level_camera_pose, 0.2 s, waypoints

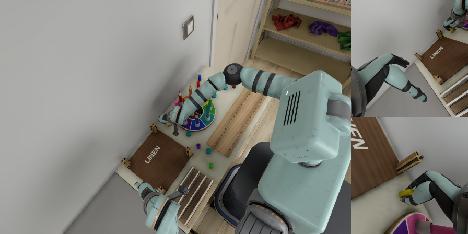R -157 916 454, 5 99 13, -93 0 37, 7, tips 13 25 105, 13 53 106, 6 36 62. L -161 678 75, 0 100 0, 80 0 -60, 81, tips 13 10 103, 18 -89 104, 3 -90 105. Base. Camera 1684, -11 87 47, 99 12 0
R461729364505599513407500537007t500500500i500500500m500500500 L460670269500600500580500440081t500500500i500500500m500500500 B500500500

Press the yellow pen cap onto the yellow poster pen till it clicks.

R461727364506599513407500537000t500507498i501493497m500500497
